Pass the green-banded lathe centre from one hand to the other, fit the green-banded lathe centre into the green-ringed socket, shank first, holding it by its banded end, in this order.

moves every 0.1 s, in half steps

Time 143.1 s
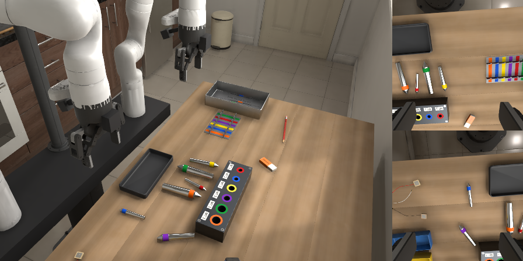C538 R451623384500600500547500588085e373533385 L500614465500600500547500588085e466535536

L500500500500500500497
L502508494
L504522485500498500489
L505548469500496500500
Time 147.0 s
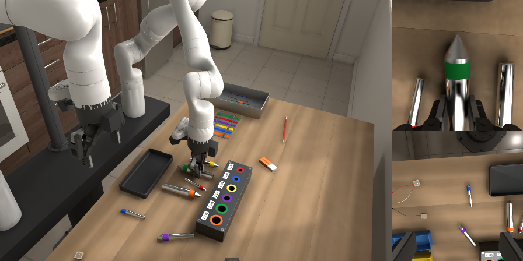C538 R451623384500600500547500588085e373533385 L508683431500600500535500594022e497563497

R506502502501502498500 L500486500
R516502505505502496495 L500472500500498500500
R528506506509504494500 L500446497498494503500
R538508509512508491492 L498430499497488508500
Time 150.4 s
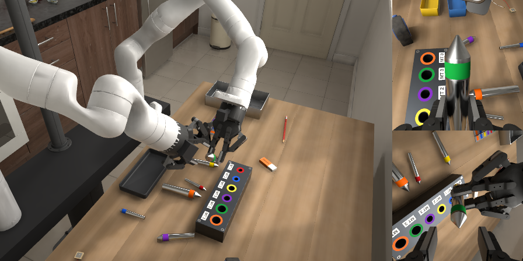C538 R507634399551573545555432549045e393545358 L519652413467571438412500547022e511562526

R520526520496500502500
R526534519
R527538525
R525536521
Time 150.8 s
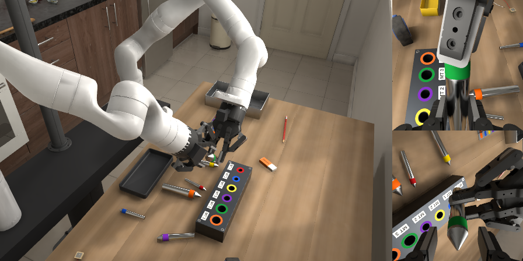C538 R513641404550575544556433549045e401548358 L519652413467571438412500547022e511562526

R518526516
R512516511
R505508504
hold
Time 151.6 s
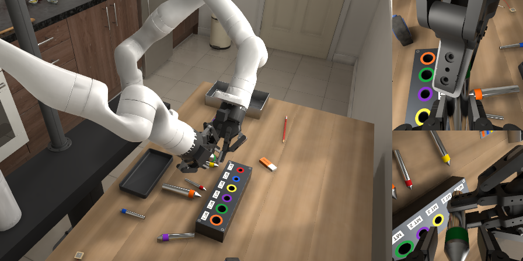C538 R515644406549575544556434550040e406550359 L519652413467571438412500547022e511562526

hold
R501500498500500500466
R500500500
hold
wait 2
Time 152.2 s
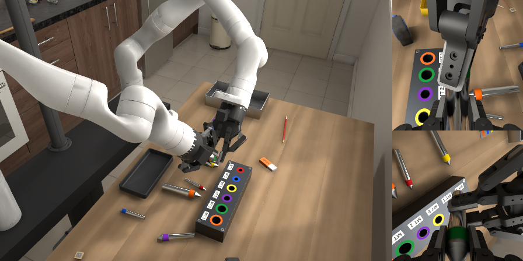C538 R515644406550575544556434550023e406550359 L519652413467571438412500547022e511562526

hold
L500500500500500500523
hold
hold
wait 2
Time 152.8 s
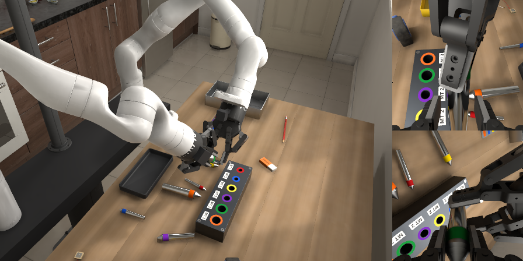C538 R515645406549575544556434550024e406550359 L519651413467571438412500547044e511562526

hold
hold
hold
R498496499 L504496505
R498492496 L508486513
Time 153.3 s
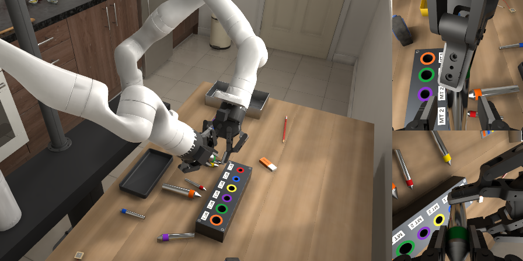C538 R515645406549575544556434550024e406550359 L519651414466571438412500547045e511562526

R498490493497498500500 L516470529
R501490486490496503500 L524458545
R504494481482494507500 L535456563
R511496476476492509500 L543462577
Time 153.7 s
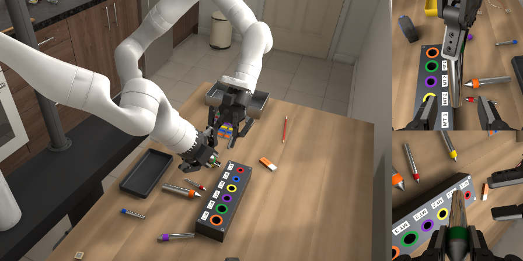C538 R515643403546580539556440556024e406549362 L524643424467571438412500547045e508558533

R515498474470490510500 L545468581e491488546
R517500470466488512500 L543474577
R517502470466488512500 L533480559
R519502471466490512500 L520490537
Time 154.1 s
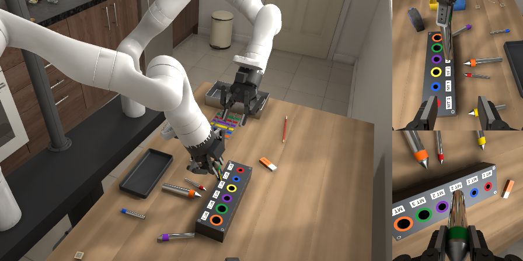C538 R518643397536591522555460574023e414550372 L533637440467571437412500547045e506556543

R517504470466490512500 L506496515
R519502471466488512500 L504498505
R516506472469490512500
R515510476470490510500
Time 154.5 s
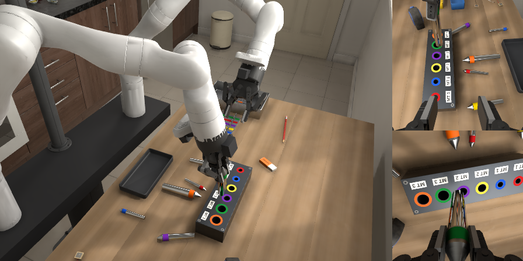C538 R522644390526597502551485585024e424554380 L534636442467571438412500547045e506556544

R510514483474492508500
R506514492482494507500 L500502500
R501510496490496503500
hold
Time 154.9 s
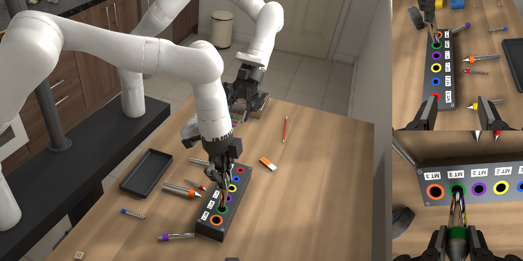C538 R524648388521597489547500588023e430558386 L534637442467571438412500547045e507556544

R500498500
hold
hold
hold
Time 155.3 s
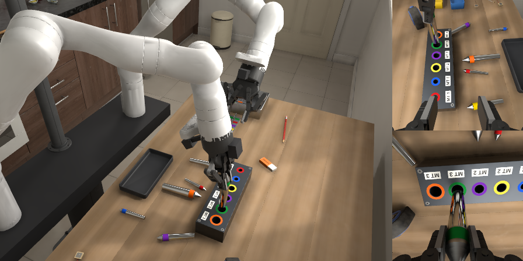C538 R524648388522597489547500588023e429557386 L534637442467571438412500547045e507556544

R500508500
R499518502497500500500
R497524500
R499522502
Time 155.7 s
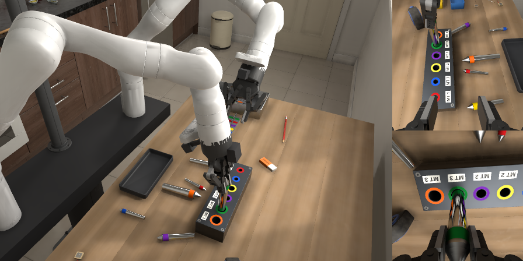C538 R523652388521597488547501588023e430558386 L534637442467571438412500547045e507556544

R501524498
R500532500
R500534500e506504505
R500530500
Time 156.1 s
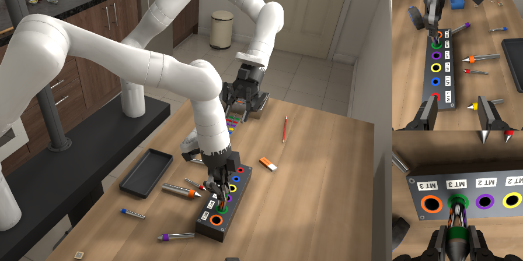C538 R524659388521597488547501588023e432559386 L534637442467571438412500547045e507556544

R500526500
R500520500
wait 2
R501504498
R501496498
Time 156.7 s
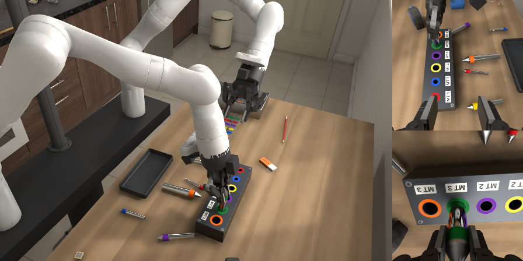C538 R524661388522597488547501588023e432560386 L534637442467571438412500547045e507556544

R501494498
hold
hold
R501496498500500500523
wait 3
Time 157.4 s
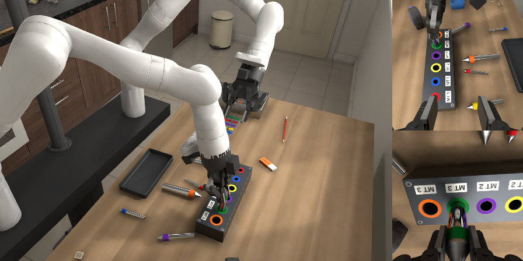C538 R524661388522597488547501588025e432560386 L534637442467571438412500547045e507556544

hold
hold
R498506503
hold
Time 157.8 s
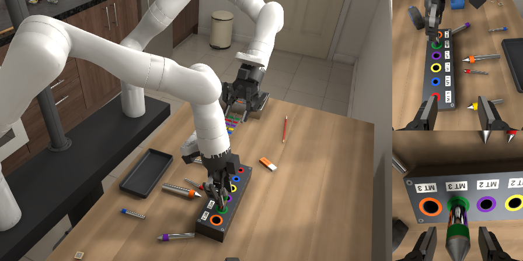C538 R524660388521597488547501588047e432560386 L534637442467571438412500547045e507556544

R498490503
R492472504
R490442507
R483416510
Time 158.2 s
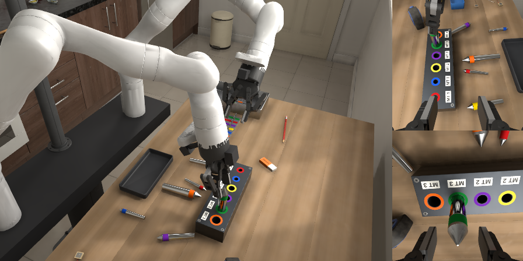C538 R522652389522597488547501588047e430557387 L534637442467571438412500547045e507556544

R480404513
R479412515
R486440509
R493474502
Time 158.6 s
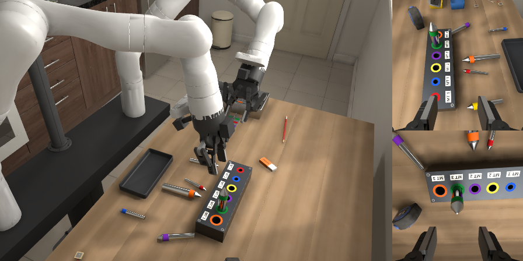C538 R518635391522597488547501588047e423552388 L534637442467571438412500547045e507556544

hold
hold
hold
R500500500
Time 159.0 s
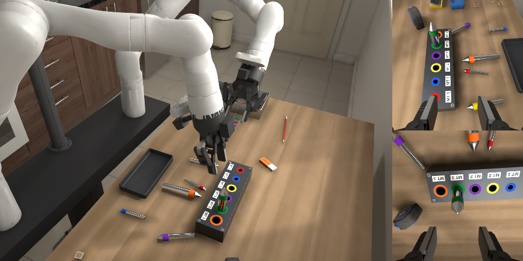C538 R518635391521597488547501588047e423552388 L534637442467571438412500547045e507556544

hold
hold
hold
hold
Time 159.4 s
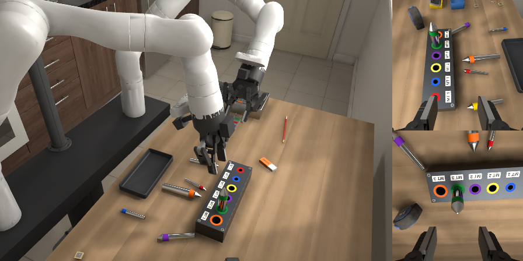C538 R518635391521597488547501588047e423552388 L534637442467571438412500547045e507556544

done
